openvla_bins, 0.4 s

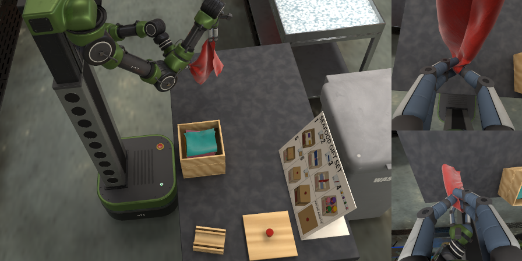R 74 -406 1770, 7 58 82, 9 81 -58, 0, tips 0 -7 146, 12 1 147, -12 2 148. L -35 -307 1894, 62 41 67, 9 81 -58, 0, tips 0 3 146, 12 -4 148, -12 -6 147. Base. Camera 1566, -7 -58 -81

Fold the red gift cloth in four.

128 128 128 128 128 128 0 128 128 128 128 128 128 128 128 128 128 128 128 128 128 128 0 128 128 128 128 128 128 128 128 128 128 128 128
